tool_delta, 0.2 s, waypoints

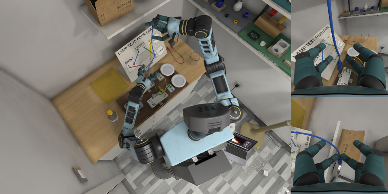R 33 606 567, -89 34 30, -35 -94 3, 66, tips 19 -41 131, 19 41 131, -19 9 127, -19 -9 126. L 23 939 529, 34 30 89, 88 22 -41, 66, tips 19 41 131, 19 -41 131, -19 -25 131, -19 25 131. Base. Camera 1260, 0 94 35, 100 0 0

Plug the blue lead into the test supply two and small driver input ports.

R500500500500500500501t500500499i500500500m500487492r500513493 L500500500t500500500i500500500m500500500r500500500 B500500500
